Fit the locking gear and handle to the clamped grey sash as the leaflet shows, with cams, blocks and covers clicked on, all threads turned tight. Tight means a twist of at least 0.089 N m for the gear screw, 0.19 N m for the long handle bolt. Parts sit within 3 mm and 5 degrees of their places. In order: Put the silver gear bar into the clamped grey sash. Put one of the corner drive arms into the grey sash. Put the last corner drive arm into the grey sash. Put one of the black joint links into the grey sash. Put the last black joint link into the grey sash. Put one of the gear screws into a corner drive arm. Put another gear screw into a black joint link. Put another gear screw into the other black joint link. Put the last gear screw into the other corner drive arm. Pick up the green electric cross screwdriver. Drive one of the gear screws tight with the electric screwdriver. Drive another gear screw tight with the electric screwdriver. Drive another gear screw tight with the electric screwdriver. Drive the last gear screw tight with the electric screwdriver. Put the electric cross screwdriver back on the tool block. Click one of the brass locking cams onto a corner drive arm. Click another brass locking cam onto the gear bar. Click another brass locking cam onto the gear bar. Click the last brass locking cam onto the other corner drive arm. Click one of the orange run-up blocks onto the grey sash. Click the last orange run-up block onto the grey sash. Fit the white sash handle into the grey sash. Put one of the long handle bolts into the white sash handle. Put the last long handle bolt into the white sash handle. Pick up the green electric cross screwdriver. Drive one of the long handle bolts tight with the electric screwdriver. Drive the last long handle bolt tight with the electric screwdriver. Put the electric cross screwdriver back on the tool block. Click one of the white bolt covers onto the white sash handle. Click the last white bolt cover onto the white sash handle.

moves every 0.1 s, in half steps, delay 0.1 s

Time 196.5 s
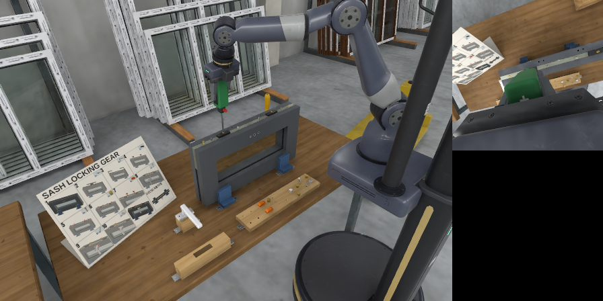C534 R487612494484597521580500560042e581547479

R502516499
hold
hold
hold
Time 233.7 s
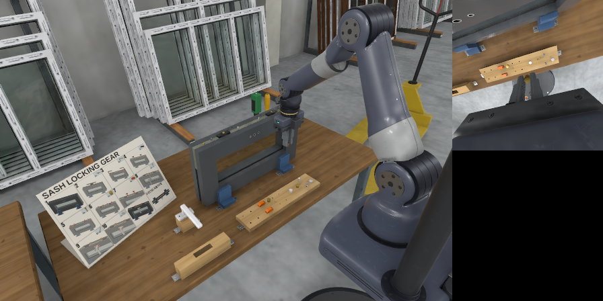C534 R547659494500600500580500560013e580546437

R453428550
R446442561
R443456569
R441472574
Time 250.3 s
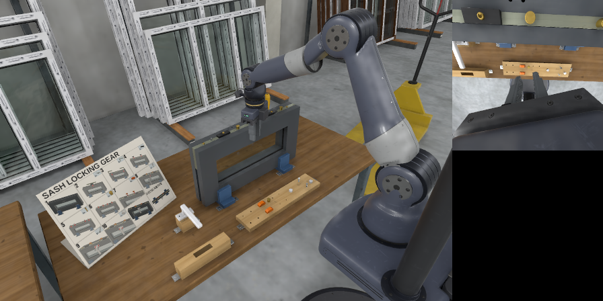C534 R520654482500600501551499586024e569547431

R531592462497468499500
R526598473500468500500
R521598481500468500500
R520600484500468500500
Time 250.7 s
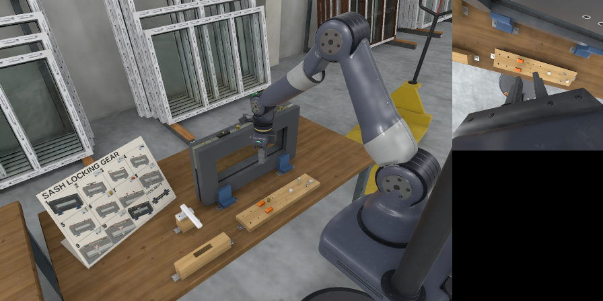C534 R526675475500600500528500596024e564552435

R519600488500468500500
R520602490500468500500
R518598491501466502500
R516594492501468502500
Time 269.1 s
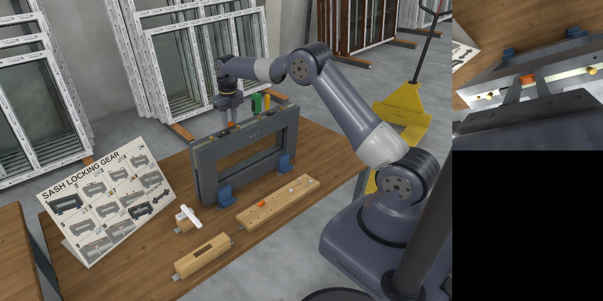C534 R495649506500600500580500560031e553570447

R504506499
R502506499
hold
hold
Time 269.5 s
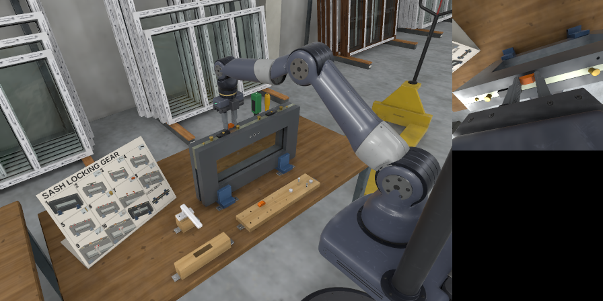C534 R495650506500600500580500560031e553570447

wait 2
R502500499
R502504499
R502512499
R502516499
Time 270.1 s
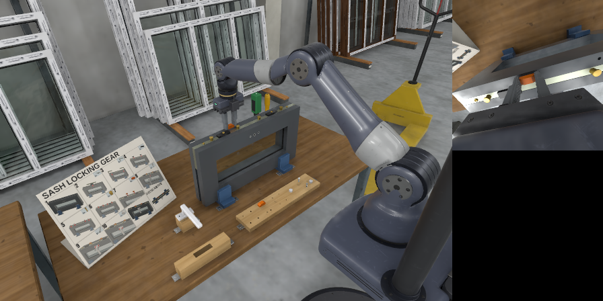C534 R495651506500600500580500560031e553570447

R502522499
R502530499
R502534499
R500538500
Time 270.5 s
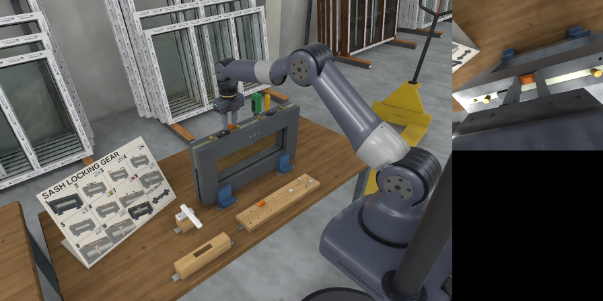C534 R495651506500600501580500560031e553570447

hold
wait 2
R502522499
R502506499
R502500499
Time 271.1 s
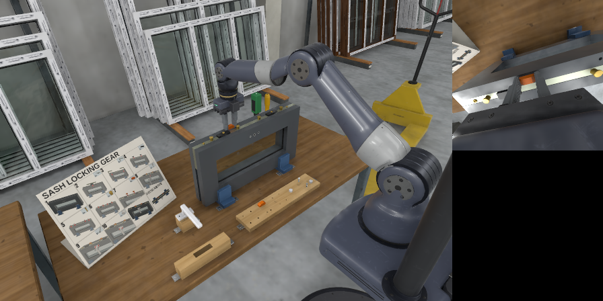C534 R495651506500600501580500560031e553570447

R502494499
hold
R500492500
hold
hold
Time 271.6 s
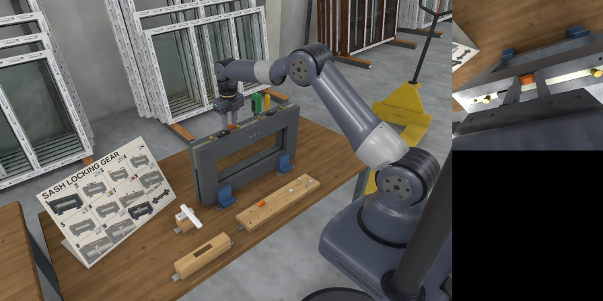C534 R495651506500600500580500560031e553570447

R502496499
R502498499500500500510
R502498499500500500508
hold
hold
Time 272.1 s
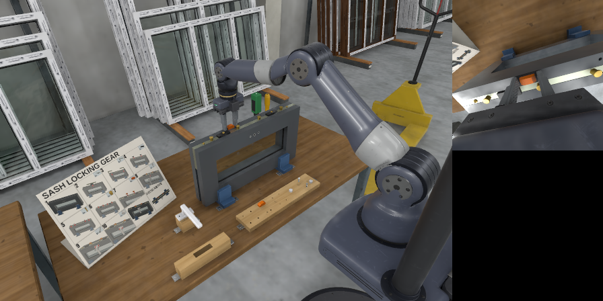C534 R495651506500600501580500560039e553570447

hold
hold
R502476499
R506458493
R522460472
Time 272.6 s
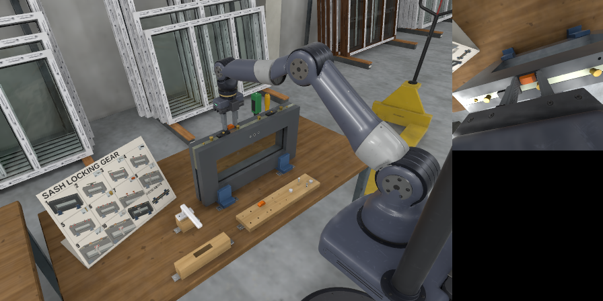C534 R495648506500600500580500560039e554568446

R538476449
R552490429
R559506419500500500503
R558526418
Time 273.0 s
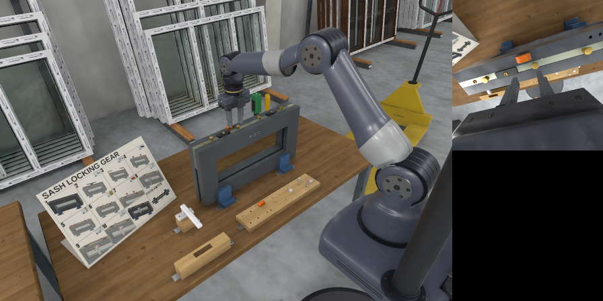C534 R504644494500600501580500560039e562554435

R550546425
R543568434
R535582446
R528594457
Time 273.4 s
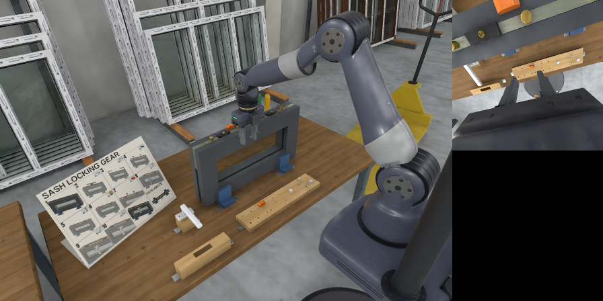C534 R514656478500600501580500560042e565549430

R522598468
R519602476
R518602480
R519604482
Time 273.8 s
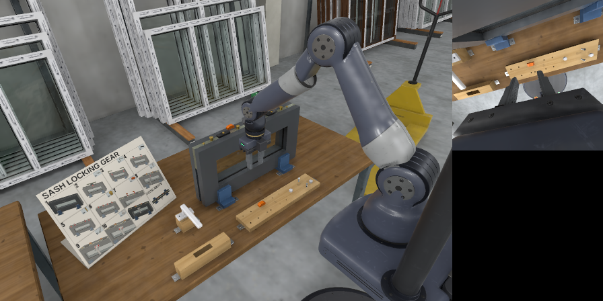C534 R518678471500600500580500560042e558556435

R518602485
R518602486
R519596488
R513578491
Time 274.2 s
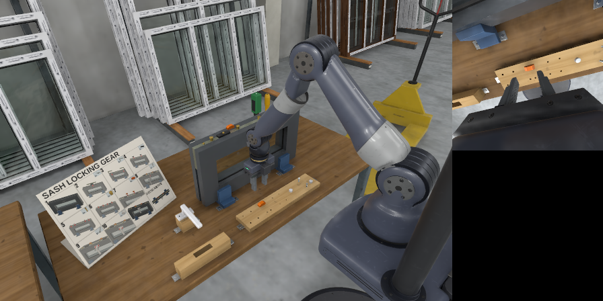C534 R522702468500600500580500560042e550569443

R509556495
R504528499
hold
hold
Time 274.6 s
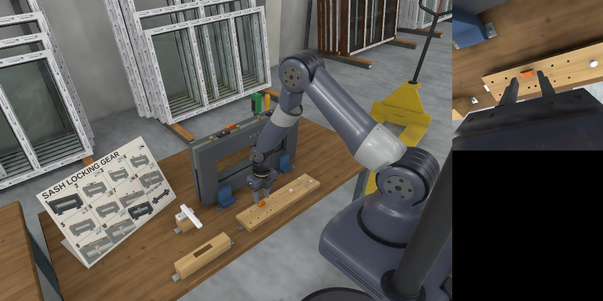C534 R523712467500600500580500560042e547574446

hold
hold
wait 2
R502508499
R502518499
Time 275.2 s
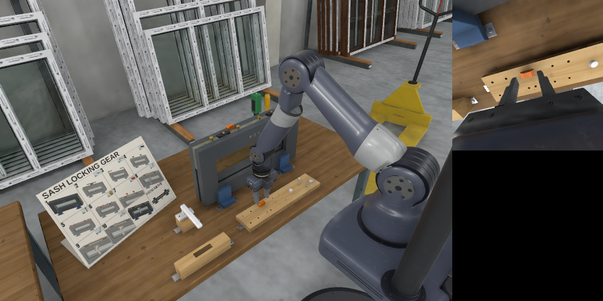C534 R523713467500600500580500560042e547575446

R502522499500502500500
R502520499
R500514500
R500510500
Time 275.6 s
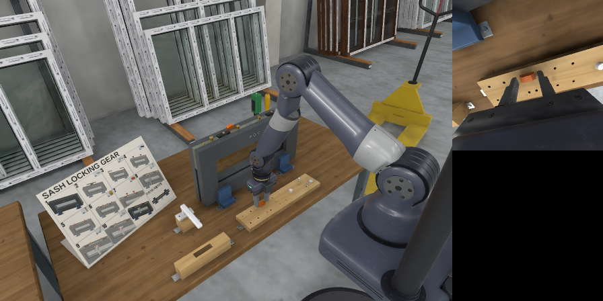C534 R523717467500600500580500560042e545579447

R502506499
R502504499
hold
hold
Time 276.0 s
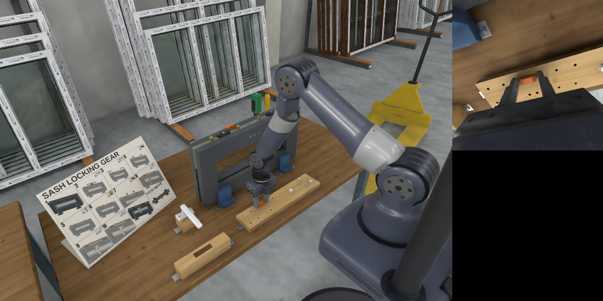C534 R523719467500600500580500560042e545580448

R502498499500500500460
R502498499500500500460
R502498499500500500464
hold
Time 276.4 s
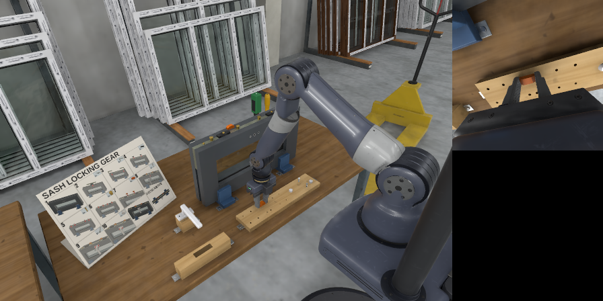C534 R523719467500600500580500560031e545580448

hold
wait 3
R502472499
R503442501
R504420505
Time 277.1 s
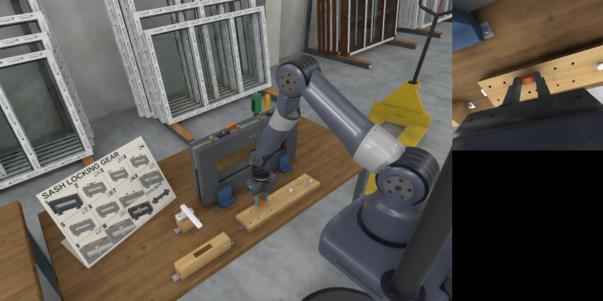C534 R523713467500600500580500560031e547575446

R502408512
R503404520
R504404528
R507406534
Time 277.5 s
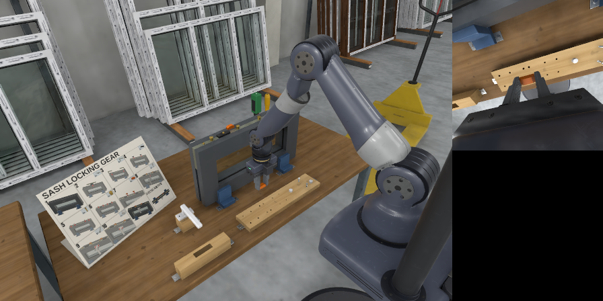C534 R523692472500600500580500560031e556561440

R509406535
R510408537
R509408539
R510412541
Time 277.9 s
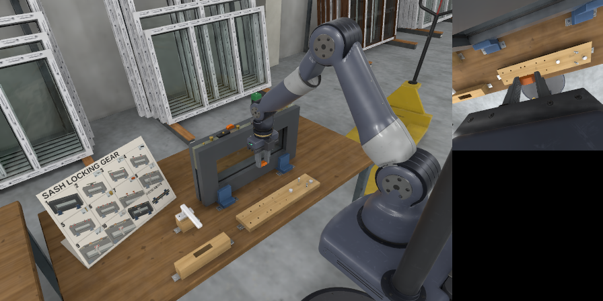C534 R525671480500600500580500560031e566552436

R512412547500498500500
R510416554
R509422561
R507434573
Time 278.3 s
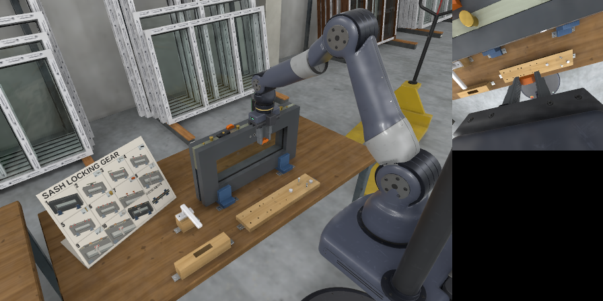C534 R527653492500600500580500560031e572549435

R504448582
R498464591
R496478596
R494494596
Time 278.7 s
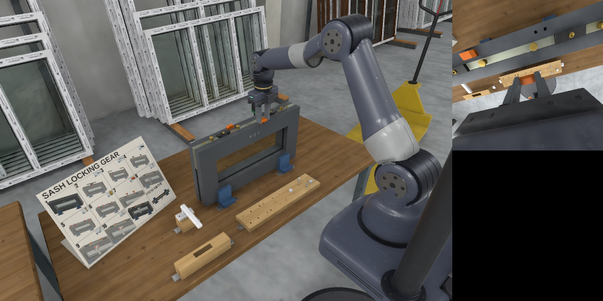C534 R527644512500600500580500560031e571556445

R492506591
R493512571501500502500
R495514549
R499508524
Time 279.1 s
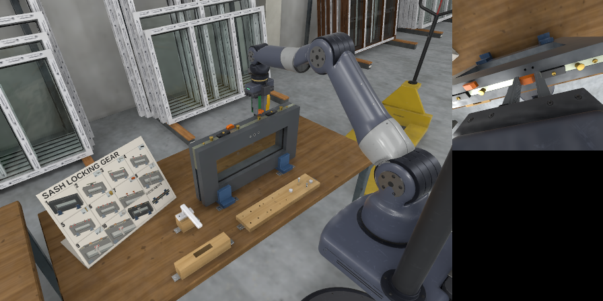C534 R525647528500600500580500560031e568568457

R500502506
hold
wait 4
R502502499
R502506499
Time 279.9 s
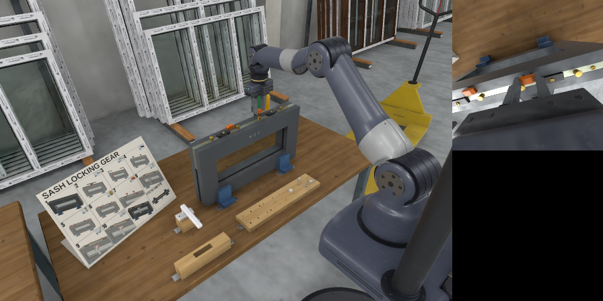C534 R525647529500600500580500560031e567569457

R501508497
R501506497
R502506499
R502506499
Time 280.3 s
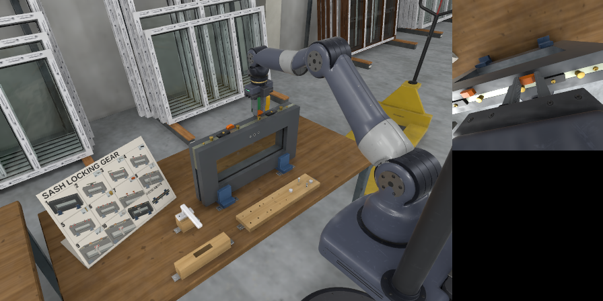C534 R525649529500600500580500560031e567570458

hold
hold
hold
R502500499
R502504499
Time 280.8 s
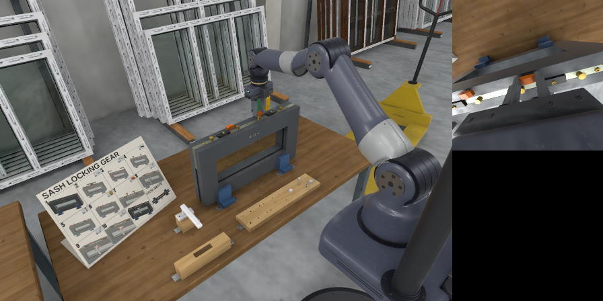C534 R525650529500600500580500560031e567570458

R502512499
R502516499
R502522499
R502530499
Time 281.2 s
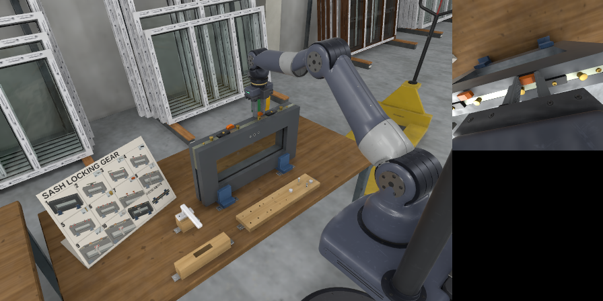C534 R525651529500600501580500560031e567570458

R502536499
R502540499
hold
hold
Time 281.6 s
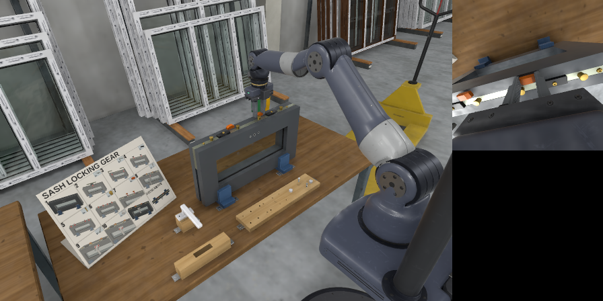C534 R525651529499600501580500560031e567570458

hold
R502522499
R502506499
R502498499
R502494499
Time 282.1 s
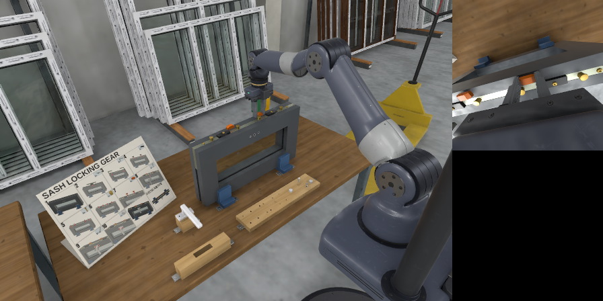C534 R525651529500600500580500560031e567570458

R502492499
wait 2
R502494499
R502498499500500500510
R502498499500500500508
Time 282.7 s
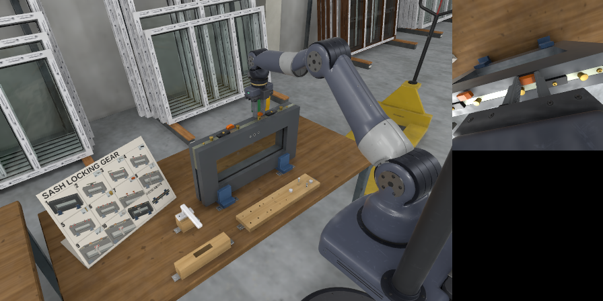C534 R525651529499600501580500560035e567570458

hold
hold
hold
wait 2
R501478497
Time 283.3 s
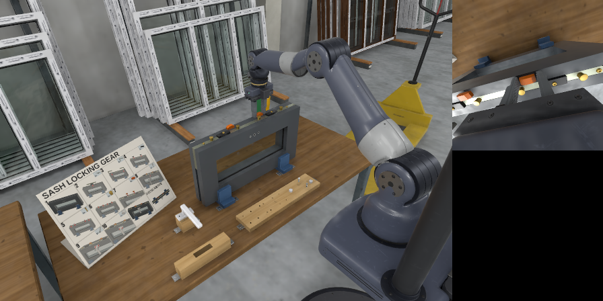C534 R525651529500600500580500560039e567570458

R497458493
R485460473
R470474449
R456482429
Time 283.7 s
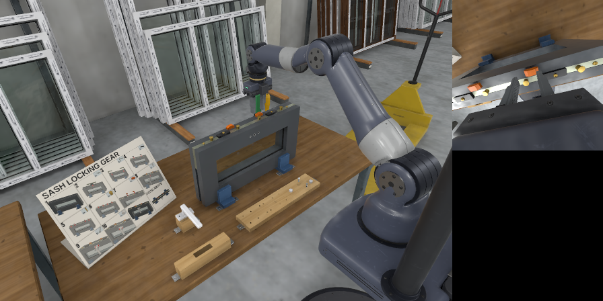C534 R521644524500600500580500560039e566565453

R448484415
R444488410502500499500
R444492410502500499495
R443496413
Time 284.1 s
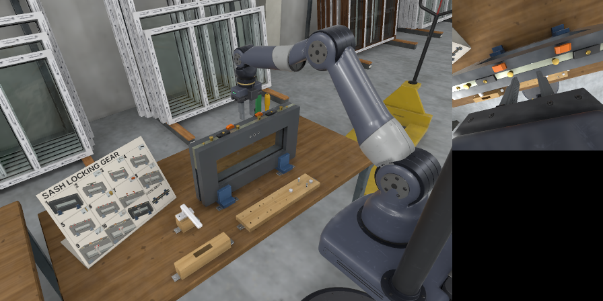C534 R509641505500600502580499560037e562558442

R443498413
R444502415
R442504411
R443508413501500502500
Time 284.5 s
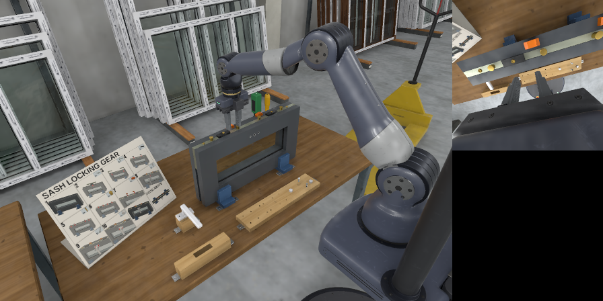C534 R495642485500600501580499560034e557555433

R442514415
R440518418
R439524420
R438530423
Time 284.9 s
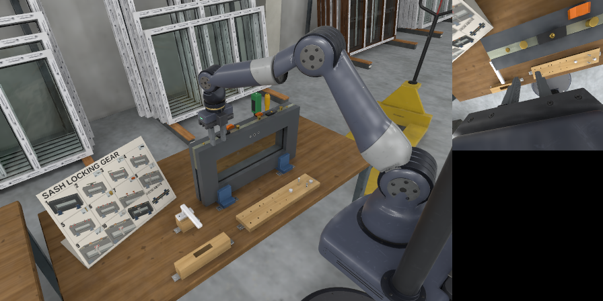C534 R481646467499600502580499560034e550557425

R440536427
R437544432501500502500
R436552441
R436562450
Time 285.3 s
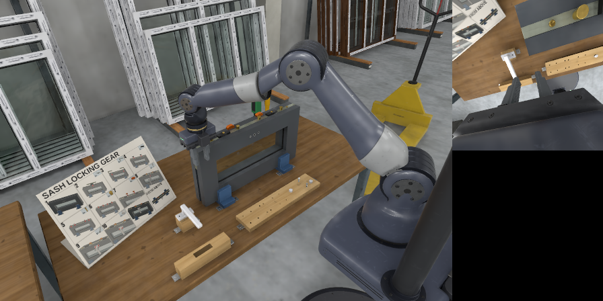C534 R467656452499600502580499560034e540564420

R439570464501500502500
R443580479
R450588493
R463594504
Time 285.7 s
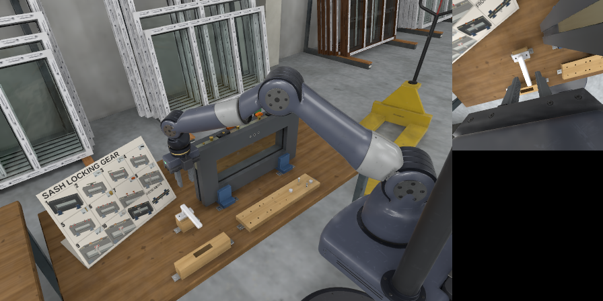C534 R454674446499600503580499560034e528580420

R476592505501500504500
R489578504
R497554503
R501528502
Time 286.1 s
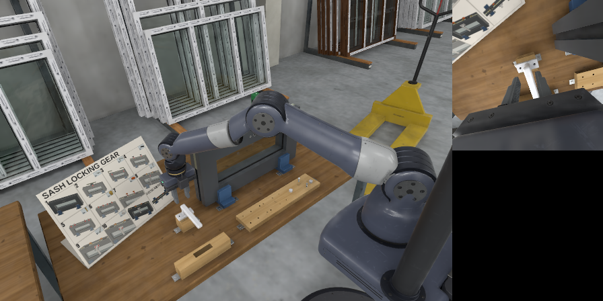C534 R450692447498600503580500560034e523593421

hold
hold
hold
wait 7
R506508498500500500496
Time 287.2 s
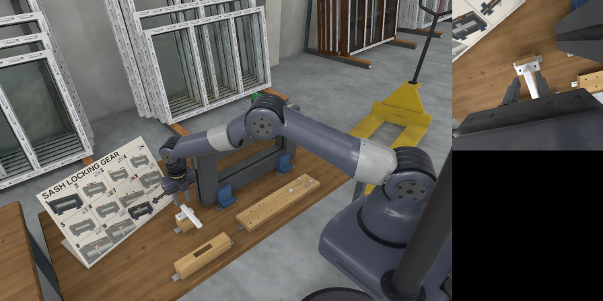C534 R450693447498600503580500560034e523594421

R505520496501500502500
R503526497
R502526499
R503520501
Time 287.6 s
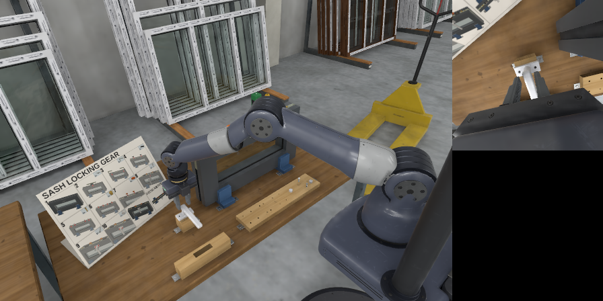C534 R450698447497600504580500560030e522596422

R503514501
R502508499
R502504499
hold
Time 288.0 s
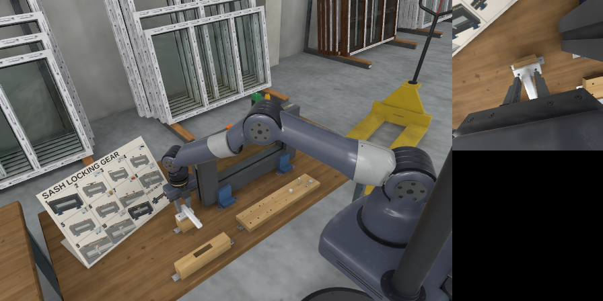C534 R450701447497600504580500560030e521598422

hold
R502498499500500500470
hold
hold
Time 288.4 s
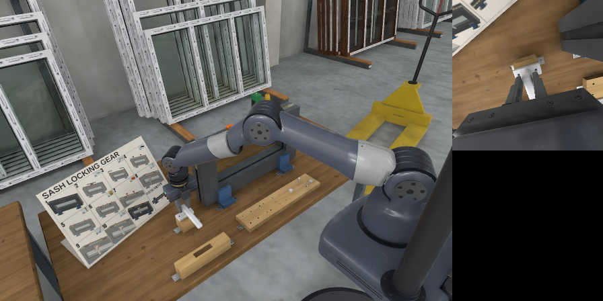C534 R450701447497600504580500560020e521598422

hold
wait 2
R504472499
R506444498
R506428498
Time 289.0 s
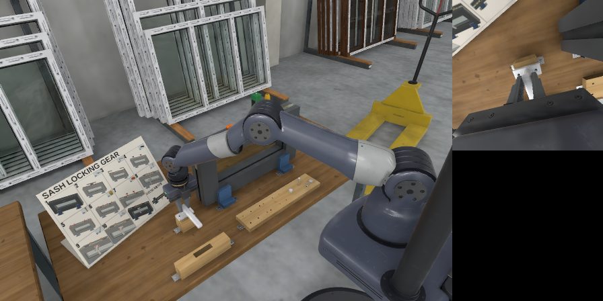C534 R450697447497600504580500560019e522594421

R506432498
R506450498503496507500
R509470496505492518500
R525480493507490523500
